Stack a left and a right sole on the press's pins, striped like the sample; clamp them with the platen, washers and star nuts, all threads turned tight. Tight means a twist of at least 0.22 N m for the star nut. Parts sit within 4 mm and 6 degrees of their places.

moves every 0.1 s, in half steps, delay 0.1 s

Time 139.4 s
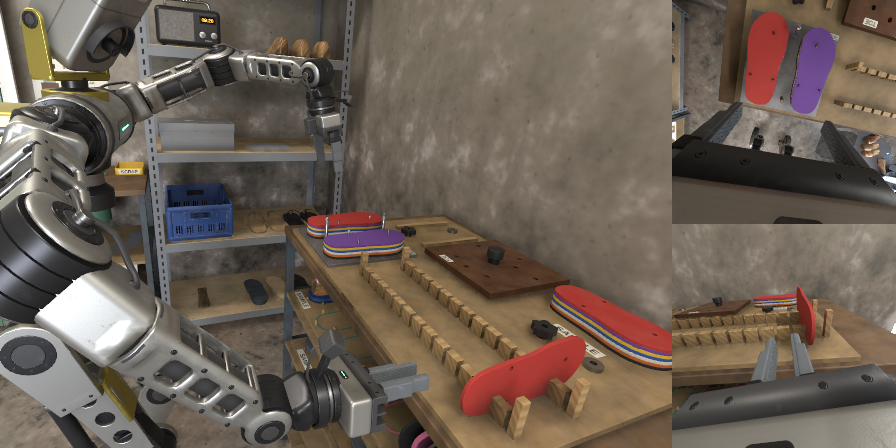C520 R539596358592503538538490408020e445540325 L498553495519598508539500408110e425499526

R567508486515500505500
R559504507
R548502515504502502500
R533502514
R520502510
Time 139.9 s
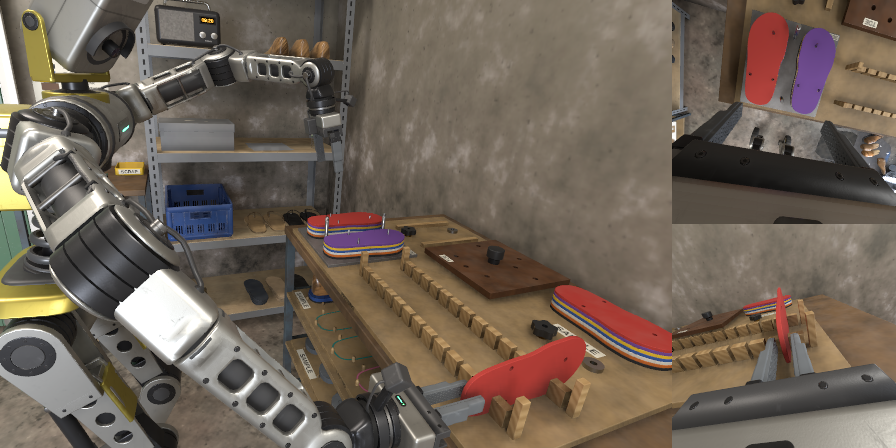C520 R554598356592502539539500408020e454544333 L498553495519598508538500408110e425499526

R509502504
hold
hold
hold
R500498500500500500480
hold
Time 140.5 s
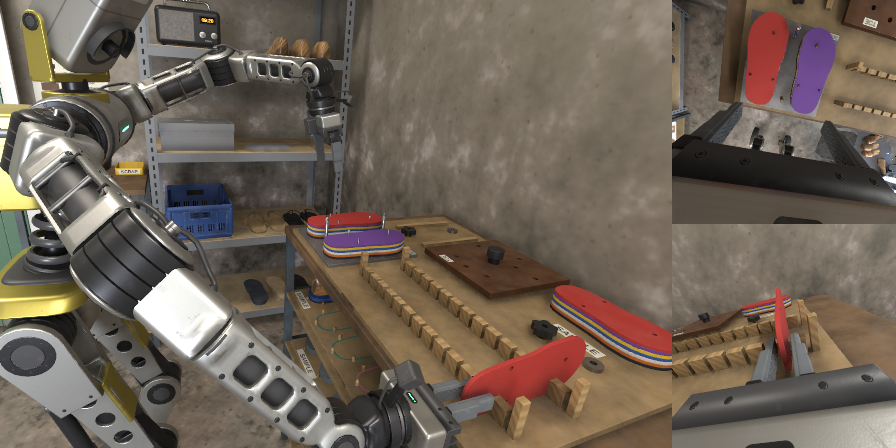C520 R557598357592502538538500408020e455545335 L498553495519598508538500408110e425499526

hold
R500500500
R500496500
R500486500
R500466500
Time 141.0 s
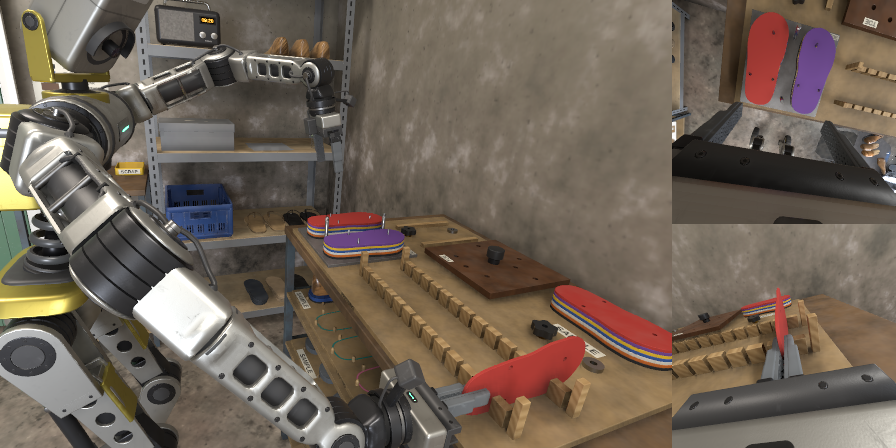C520 R557597357592502538538500408003e455544334 L498553495519598508538500408110e425499526

R500440500
R496420507496500498500
R491414518489500495500
R484426541481500493500
R475450566476500490500e476478481
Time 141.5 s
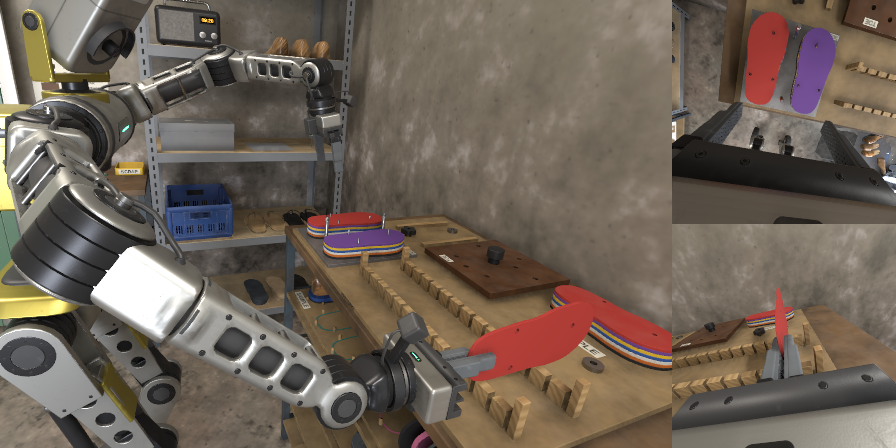C520 R556582359593503538538496407003e448537327 L498553495519598508538500408110e425499526

R466472583472500489500e491484491
R461490592469502487500
R462500600466502488500
R461502601466502488500
R460502601468500489500
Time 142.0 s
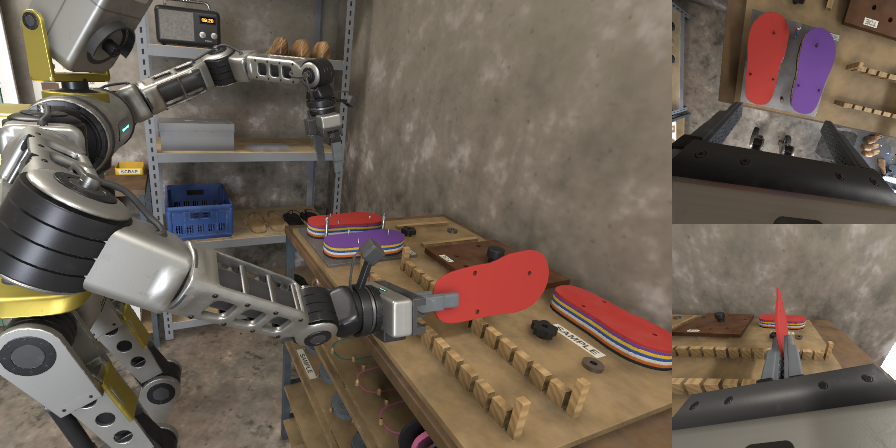C520 R546574384593503536535466413003e448534326 L498553495519598508538500408110e425499526

R460502601468500489500
R461500599466500488500
R460502601466502488500e552498552
R460500601468502489500e555496560
R460500601469500487500e553504568
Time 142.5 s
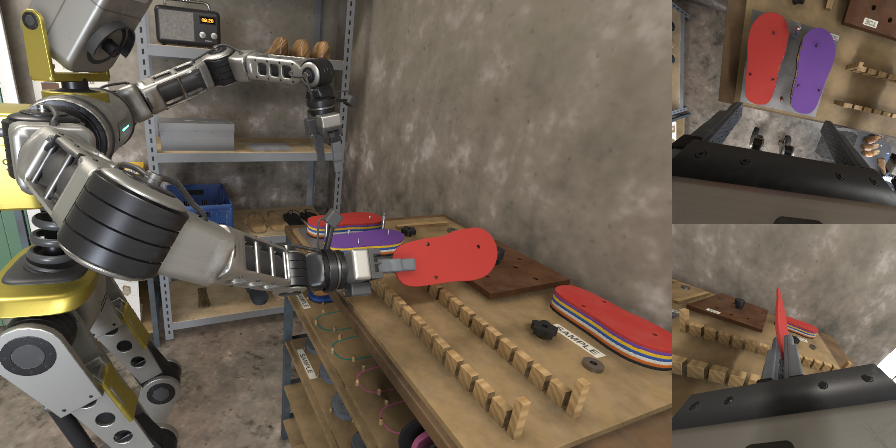C520 R535575411594504534529438427003e460534338 L498553495519598508538500408110e425498526

R461500599469500487500e552508577
R460500601468502489500e550508585
R461500601468502489500e546506592
R460500601468500489500e540506600
R461502599468500489500
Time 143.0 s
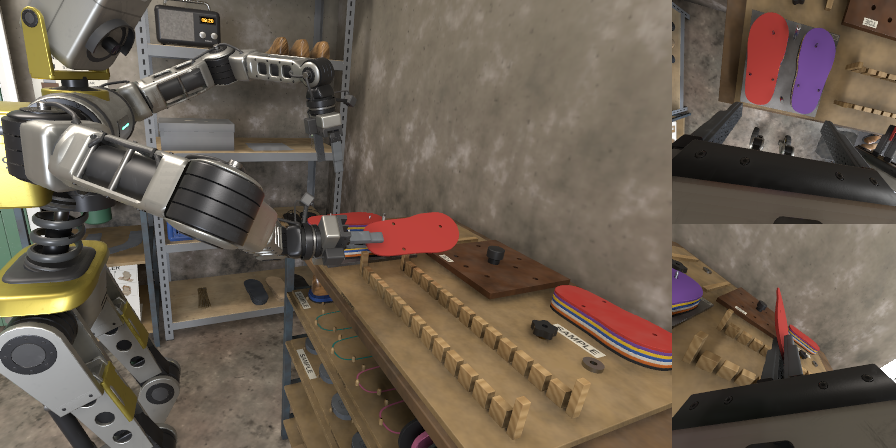C520 R524575438595503531520416449003e473536361 L498553495519598508538500408110e425499526

R461502599468502489500
R460508601468502489500
R460512601469500487500
R462520595470500488500
R464530587470500490500
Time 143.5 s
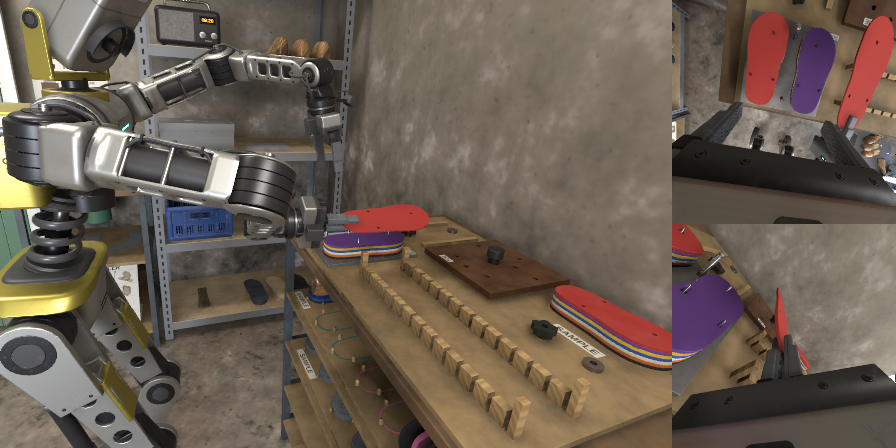C520 R514577465595501530509403476003e476540391 L498553495519598508539500408110e425498526

R469538572470500490500
R477550551473500491500
R488548530481500493500
R496534513490500497500
R498518504496500498500
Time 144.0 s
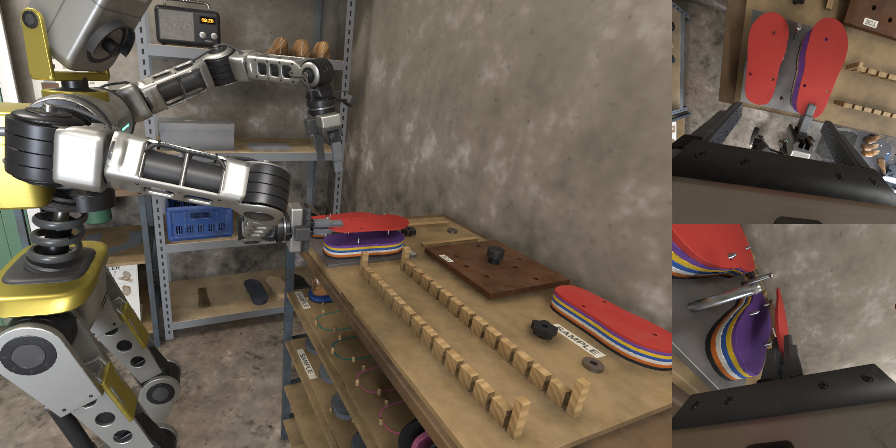C520 R508587479596500529501400498003e472547406 L498553495519598508538500408110e425498526

R499508502498500499500
hold
hold
hold
R498502499
R497504501
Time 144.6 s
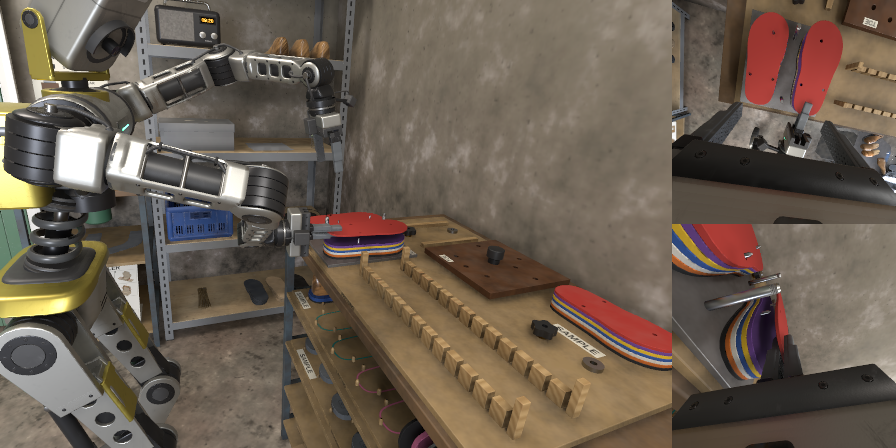C520 R508590480596500529500400500003e472548407 L498553495519598508538500408110e425498526

R496506503499500502500
R497508501500500504500
R499508502498500508500
R500508500496500507500
R500504500497500505500
